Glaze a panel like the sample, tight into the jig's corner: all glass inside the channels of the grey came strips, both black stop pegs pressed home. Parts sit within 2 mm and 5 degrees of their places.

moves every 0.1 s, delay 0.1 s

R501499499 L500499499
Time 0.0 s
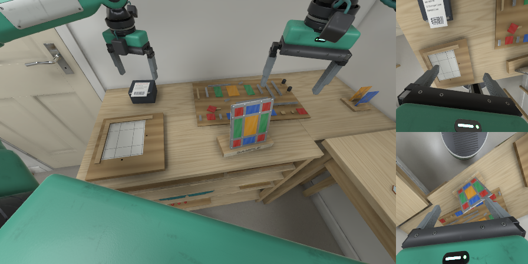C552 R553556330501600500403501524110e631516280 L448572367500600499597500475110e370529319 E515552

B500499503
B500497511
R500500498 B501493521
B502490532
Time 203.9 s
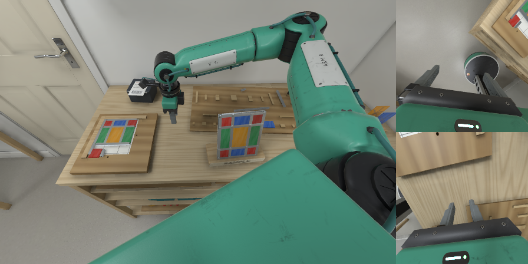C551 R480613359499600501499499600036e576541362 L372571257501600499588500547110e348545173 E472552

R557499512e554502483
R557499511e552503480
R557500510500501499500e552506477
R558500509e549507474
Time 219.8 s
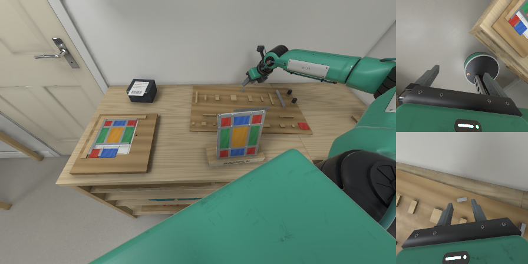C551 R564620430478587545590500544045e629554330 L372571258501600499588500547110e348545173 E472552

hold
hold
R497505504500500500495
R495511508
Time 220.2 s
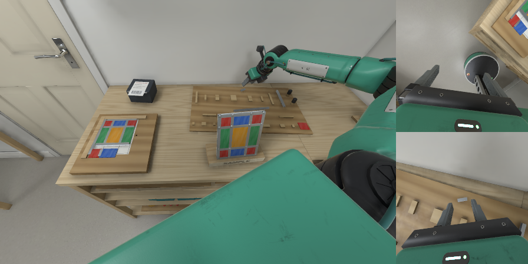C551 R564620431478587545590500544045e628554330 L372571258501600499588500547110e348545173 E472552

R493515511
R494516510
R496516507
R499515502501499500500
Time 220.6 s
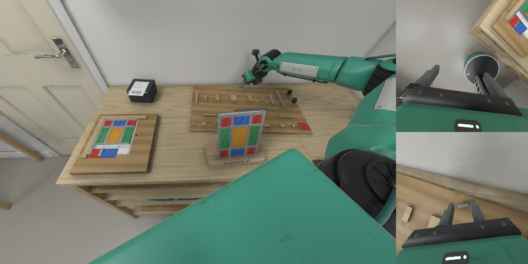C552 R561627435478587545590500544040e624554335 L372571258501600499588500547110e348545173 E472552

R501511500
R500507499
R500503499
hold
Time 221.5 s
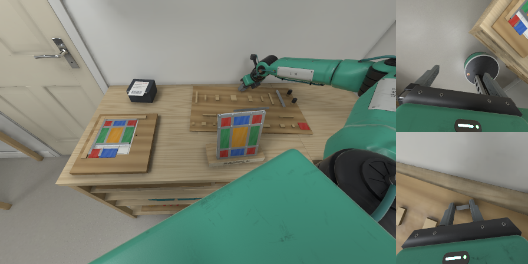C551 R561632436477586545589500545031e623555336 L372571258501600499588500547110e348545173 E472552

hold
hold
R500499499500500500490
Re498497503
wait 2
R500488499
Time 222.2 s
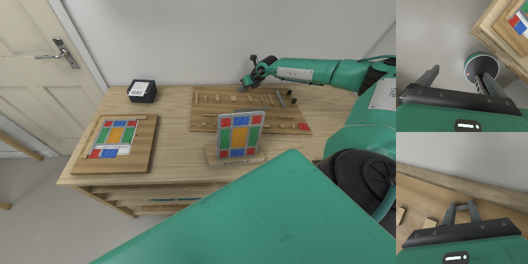C551 R561633436477586545589500545031e622555337 L372572258501600499588500547110e348546173 E472552

R499476498
R492469493500498500500
R484470487500495500500
R474469481500492500500
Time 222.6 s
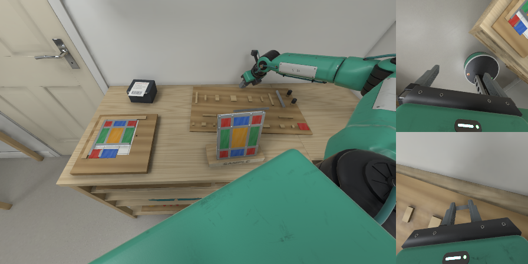C552 R560625435477586545589500546031e624554335 L372572257501600499588500547110e348546173 E472552

R466469475500491500500
R459476470500491500500
R455485467500490500500e495494504
R453493465500490500500e492494508
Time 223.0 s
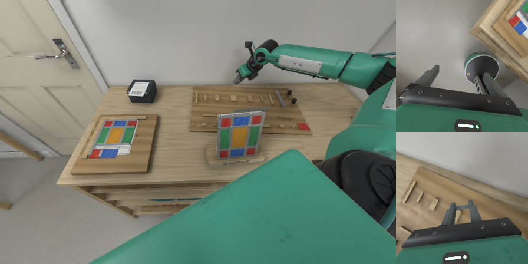C551 R547613425472586542583499556031e625553334 L372572258501600499588500547110e348546173 E472552

R453497465500490500500e490497510
R453500464499491500500e488497512
R453500465499491501500e485496514
R453498465500490501500e483494515
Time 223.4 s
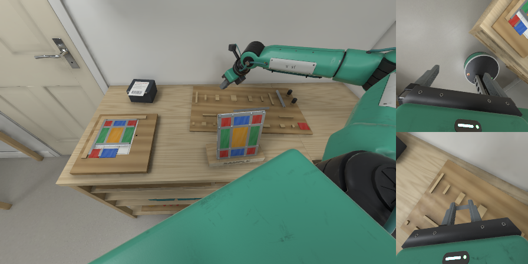C551 R527612410467587538574499567031e622550337 L372572258501600499588500547110e348545173 E472552

R454499465500490500500
R454499464500491500500
R453499464500491501500
R453499465500490501500
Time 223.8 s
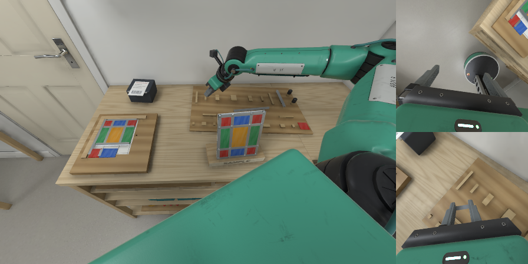C551 R508611396462587533564499576031e614548344 L372571258501600499588500547110e348545173 E472552

R454499465500490500500e468494521
R454499464500490500500e465493521
R454499465500491500500e464492520
R454499464500491501500
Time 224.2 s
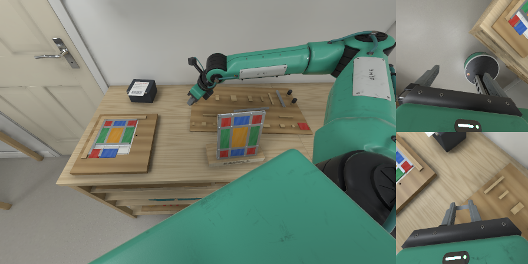C551 R486612379458587526552499586031e598546354 L372572258501600499588500547110e348546173 E472552

R454498465500491501500
R454498464499490500500
R454499464499490500500e453496516
R454499464500491501500e450495513
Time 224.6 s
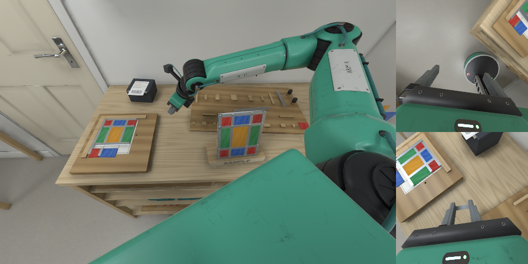C551 R469611366455587521541499591031e585544359 L372571257501600499588500547110e348545173 E472552

R455499465500491501500e452498511
R455499465500490500500e450501509
R455499465500490500500e447499506
R455501464500491501500e447502503
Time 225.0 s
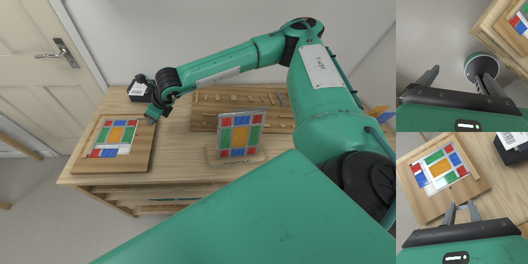C551 R449611352452587514528500596031e565543364 L372572257501600499588500547110e348545173 E472552

R455503465500491501500e449504501
R458510467500491501500e449509498
R461518469500491501500e454513497
R468523474500490501500e462517496
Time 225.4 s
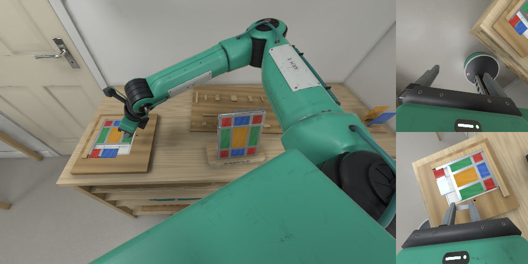C551 R430614337451587508515500599031e543545365 L372572257501600499588500547110e349545173 E472552

R476522479500490500500e471515496
R485517486500491500500
R491509491500492501500
R496504495500494501500
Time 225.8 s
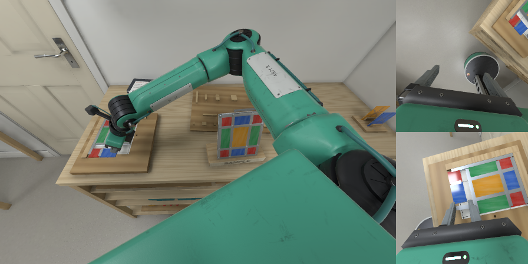C551 R419622328450587501502500600031e530550363 L372571257501600499588500547110e349545173 E472552

hold
hold
hold
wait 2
R503499500
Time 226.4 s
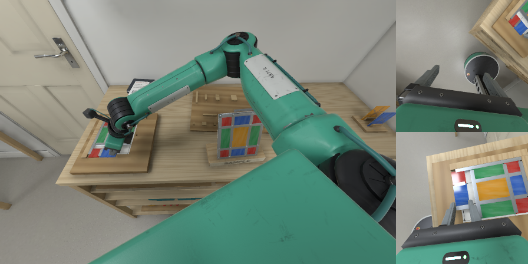C551 R418624327450586498496500600031e529551363 L372571257501600499588500547110e349545173 E472552

hold
hold
hold
R501503499
R502507499
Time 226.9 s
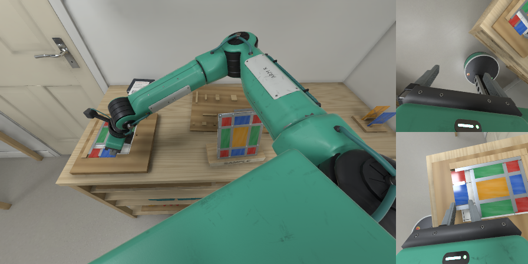C551 R418624327450586498496500600031e529551363 L372571257501600499588500547110e349545173 E472552

R502509499
R501508500
R501507500
R501506500
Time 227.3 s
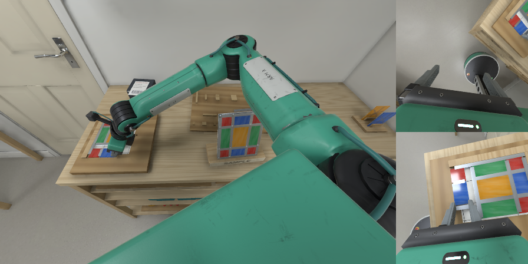C551 R418627327450586498496500600031e529554363 L372571257501600499588500547110e348545173 E472552

hold
R502500499
hold
hold
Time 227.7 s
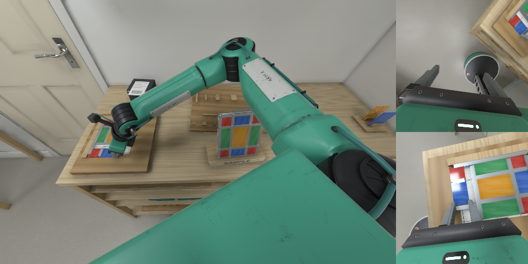C551 R418629327450586498496500600031e529555363 L372571257501600499588500547110e349545173 E472552

R501500500500500500510
R501500500500500500505
hold
hold
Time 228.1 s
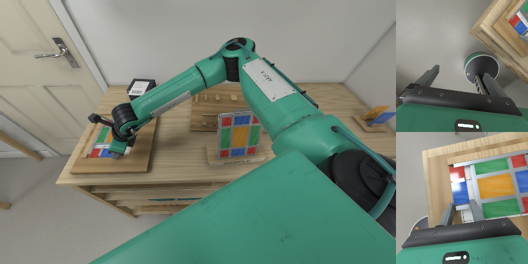C551 R418629327450586498496500600036e529555363 L372571257501600499588500547110e348545173 E472552

hold
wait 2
R502488500
R503477500
R511472504500500499500e509478501
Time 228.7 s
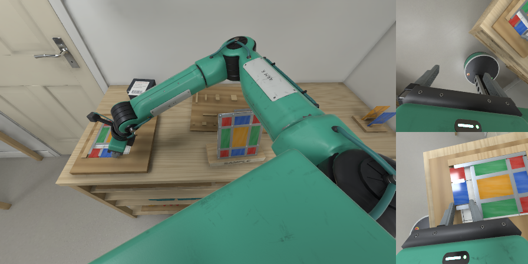C551 R419626327450586499496500600036e529554363 L372571257501600499588500547110e349545173 E472552

R521475509500500497500e519477503
R533475516500501496500
R543476521500501496500
R550482523500500496500
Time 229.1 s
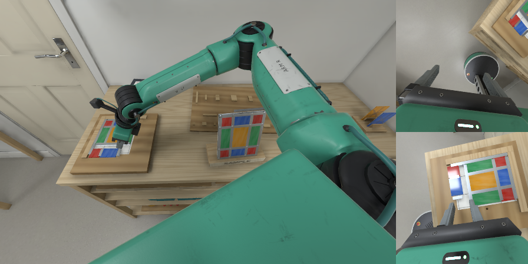C551 R428616332453588499497500600036e537546364 L372572258501600499588500547110e349545173 E472552

R553489524500500496500
R554496525500500496500e552494498
R555499526500501496500
R555500526500501496500
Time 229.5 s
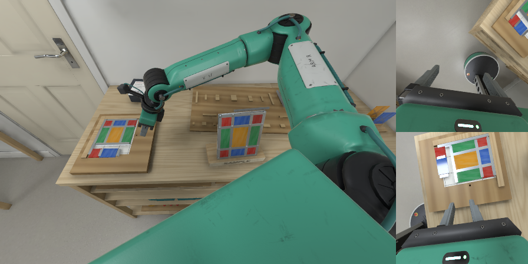C551 R450612342458591499497500600036e559541365 L372571257501600499588500547110e348545173 E472552

R555501526500500496500
R555501526500500496500e550500487
R554500526500501496500
R554500524500501495500
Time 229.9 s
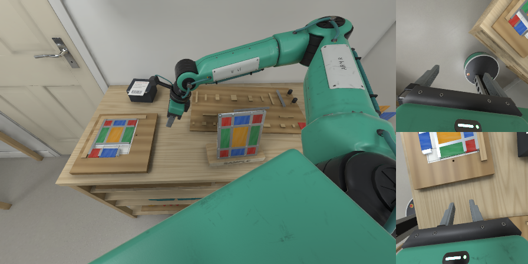C551 R475612355463593500498500600036e587542359 L372571257501600499588500547110e348545173 E472552

R555500524500500495500
R556500523500500496500
R556500520500501496500e541505477
R557500517500501495500e540503475
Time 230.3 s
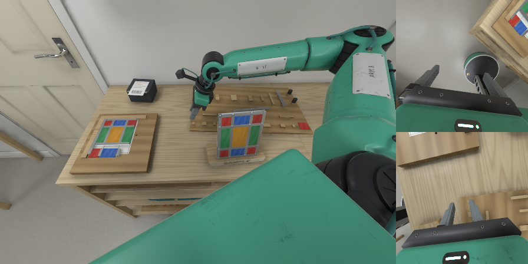C551 R495612364468595500499500600036e601544352 L372571257501600499588500547110e348545173 E472552

R557500514500500495500e538504473
R559500512500500496500
R559499509500501496500
R560500506500501495500
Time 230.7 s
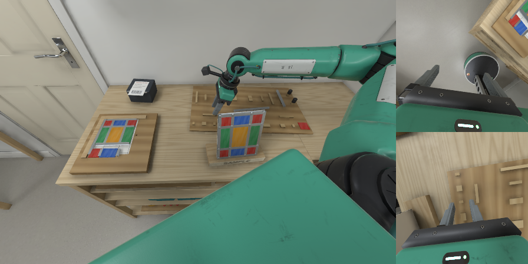C551 R519612370473596500499500600036e619547340 L372571258501600499588500547110e348545173 E472552

R560500503500501495500
R559500500500500496500
R559500497500500496500
R560500495500501495500
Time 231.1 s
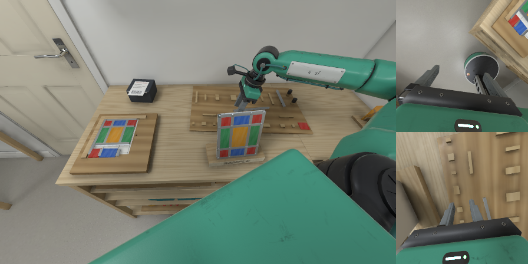C551 R546613371479598500500500600036e636554320 L372571258501600499588500547110e348545173 E472552

R559499494501501495500
R559499493501501495500
R560500492500500495500e516516460
R560500493499500496500e513517462
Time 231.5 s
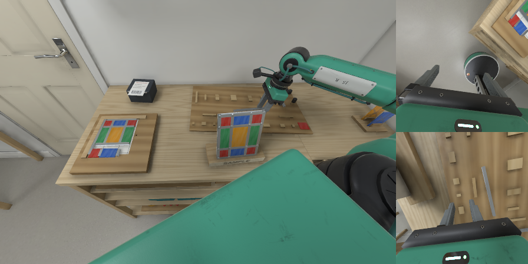C551 R568612369485599501501500600036e643559306 L371571258501600499588500547110e348545173 E472552

R559499493500501496500
R559500493500501495500
R559501493500501495500e507510467
R558506493500500495500e505510470
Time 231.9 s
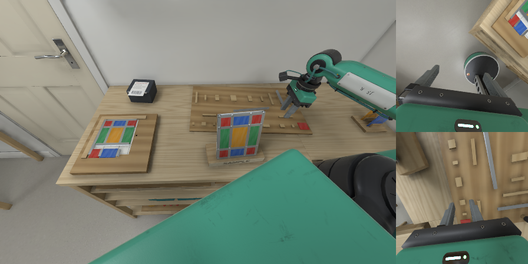C551 R592613367490599500502500600036e648565290 L371572258501600499588500547110e348545173 E472552

R556510493500500495500e504506473
R549513494500501495500e503505477
R540513495500501496500
R528510496500500496500
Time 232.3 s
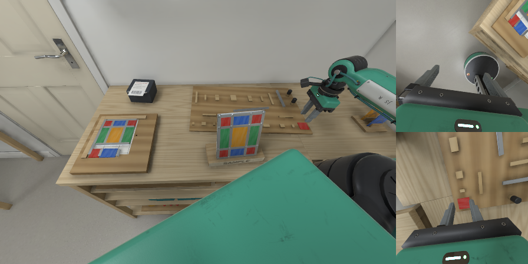C551 R614618364496600500502500600036e650569278 L371571258501600499588500547110e348545173 E472552

R518506497500500496500
R508502499
hold
R500499499501500499500
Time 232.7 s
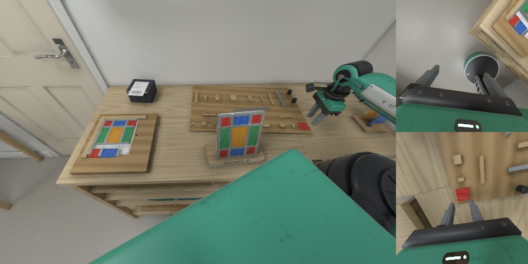C551 R621620364499600500502500600036e650568275 L371571258501600499588500547110e348545173 E472552

R500499499
hold
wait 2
R499499499
hold
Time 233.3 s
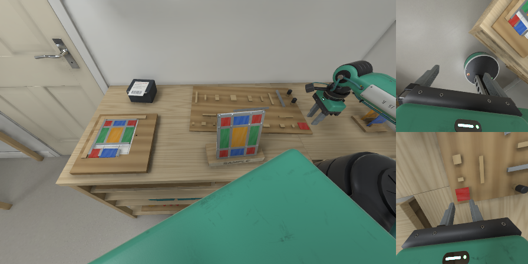C551 R621620364500600501502499600036e650568275 L371571258501600499588500547110e348545173 E472552

R499499499
hold
hold
hold
R497509501500500500514
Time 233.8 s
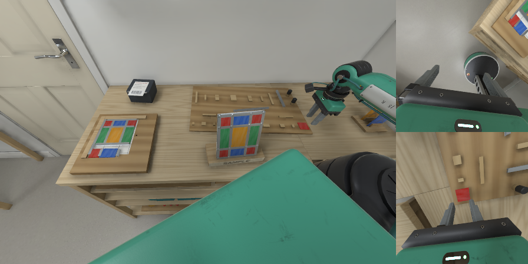C551 R620620364500600501502499600036e650568275 L371571258501600499588500547110e348545173 E472552

R495518503
R496521503499500500500e499501508
R498519501
R499516500
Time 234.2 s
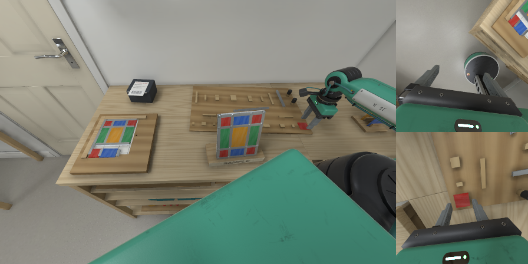C551 R619628365500600500503500600050e650568277 L371571258501600499588500547110e348545173 E472552

R499512498
R500506498
R500501499
hold
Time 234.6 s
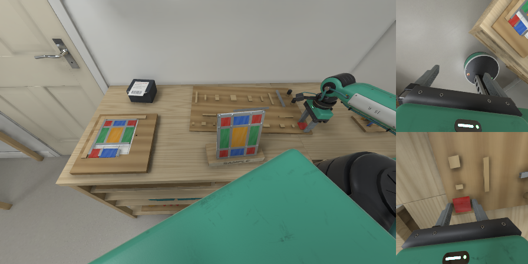C551 R619632365500600500503500600050e650568277 L371571258501600499588500547110e348545173 E472552

hold
R500499499500500500482
hold
hold
hold
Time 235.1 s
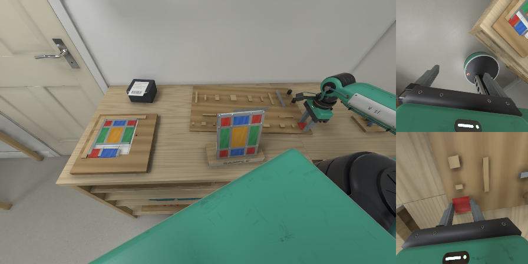C551 R619632365500600500503500600039e650568277 L371571258501600499588500547110e348545173 E472552

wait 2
R500488499501500500490
R498477499
R490472500e499502504
R481472501
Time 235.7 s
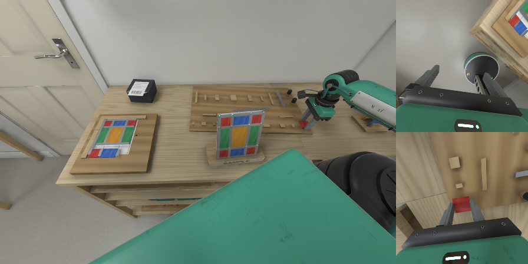C551 R618627365500600501503499600039e650567277 L371571258501600499588500547110e347545173 E472552

R469472502
R458474502
R449480502499499501500e495493531
R446487503e493494535
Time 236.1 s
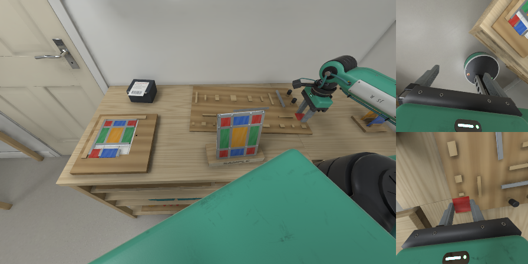C551 R604615366501600500502500600039e649566286 L371572258501600499588500547110e348545173 E472552

R444494503500499501500
R443498503
R443500502
R443499502
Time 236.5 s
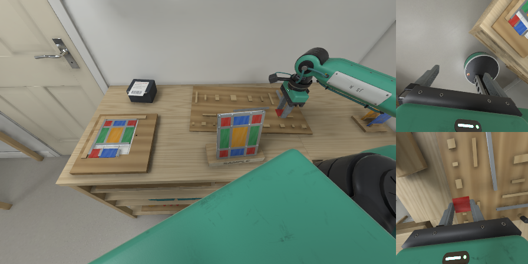C551 R583613367500600500501500600039e646562298 L371571258501600499588500547110e348545173 E472552

R443499503
R442499503500499501500
R443499502
R444499501e467483545
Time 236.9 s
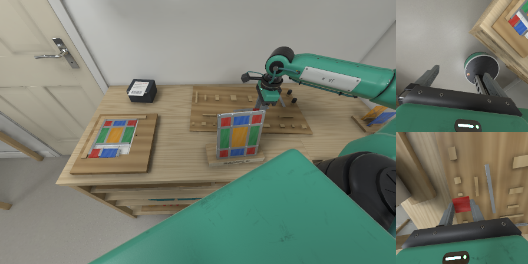C551 R559613368500600500501500600039e637555317 L371572258501600499588500547110e348545173 E472552

R444499499
R444498498
R443499495500499500500
R443499493
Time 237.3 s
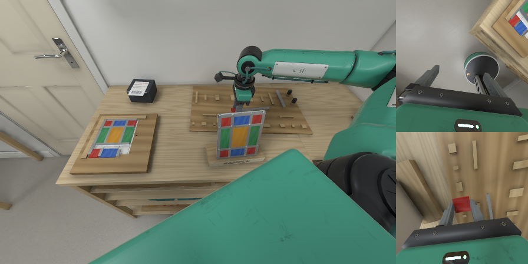C551 R536613368500600500501500600039e623549336 L372572258501600499588500547110e348545173 E472552

R444499490501499501500e454487534
R445499487
R446498485
R446499483
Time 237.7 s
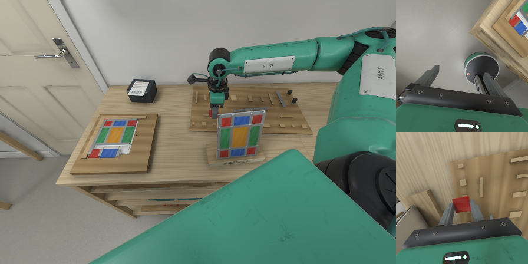C551 R512613364500600500499500600039e603544351 L372572258501600499588500547110e348545173 E472552

R447499482500499501500e447493522
R448499479e445494519
R448499477e444493515
R449500476
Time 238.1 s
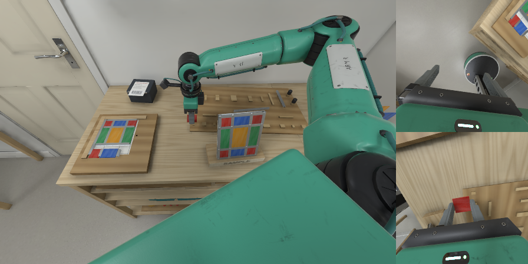C551 R487614355500600500499500600039e575541362 L372572257501600499588500547110e348546173 E472552

R449499476
R449498475500499501500
R450499475
R450499475
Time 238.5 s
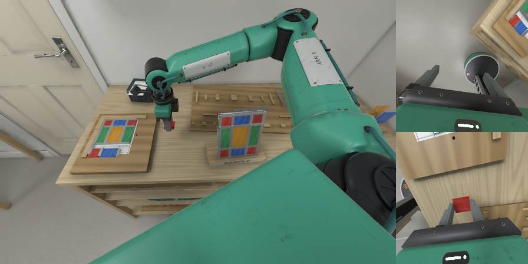C551 R468613347500600500498500600039e558539364 L372571257501600499588500547110e348545173 E472552

R450501476e443500496
R450504476500499500500e444501493
R452511477e446508491
R456518478e450513489
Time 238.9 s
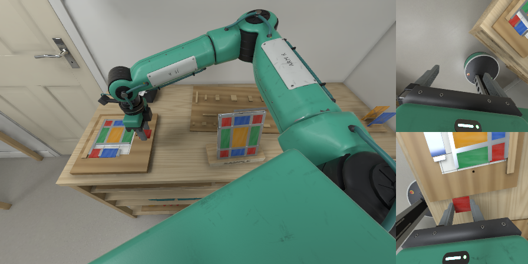C551 R446614336501600500497500600039e534540363 L372572257501600499588500547110e348545173 E472552

R464522483
R473522487
R483517491500499501500
R490510494
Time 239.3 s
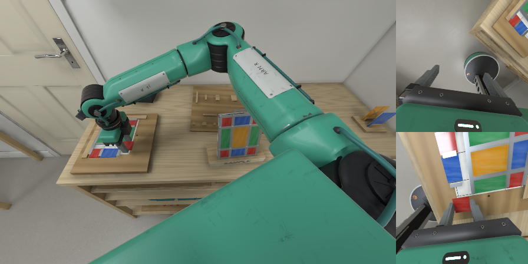C551 R430623329501600500497500600039e516545358 L372572257501600499588500547110e349545173 E472552

R496505497
hold
hold
hold
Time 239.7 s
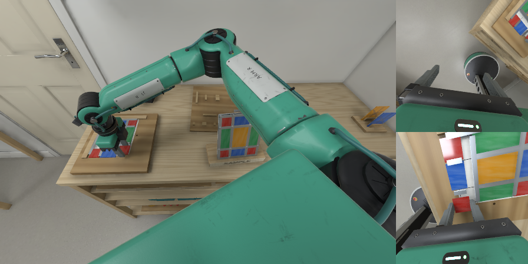C551 R427626327500600500496500600039e513548357 L372572257501600499588500547110e349545173 E472552

hold
hold
R503498500
hold
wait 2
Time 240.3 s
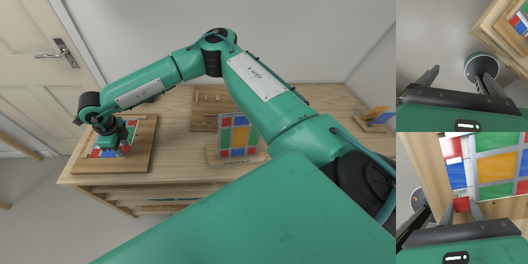C551 R427626327500600500496500600039e513547357 L372572257501600499588500547110e349545173 E472552

R501505499
R502510499
R501511499
R500508500
R498505500
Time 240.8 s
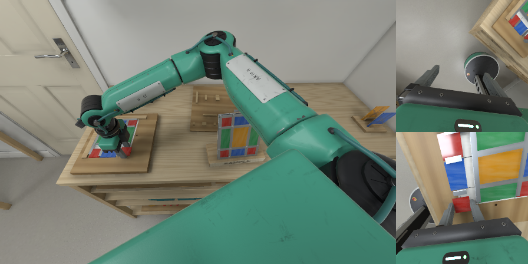C551 R428629327500600500496500600039e513549357 L372572257501600499588500547110e349545173 E472552

R497501499
R495499499
R495499499
R496499500
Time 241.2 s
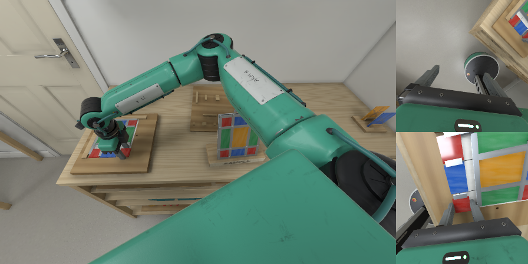C551 R426630327500600500496500600039e511550357 L372572257501600499588500547110e349545173 E472552

R497499500
hold
R500499499
hold
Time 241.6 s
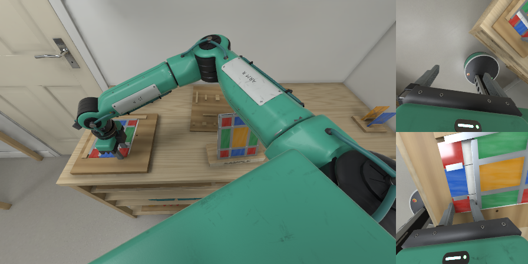C551 R424630327500600500496500600039e510551356 L372572257501600499588500547110e349545173 E472552

hold
R501499500500500500510
R501499500500500500506
hold
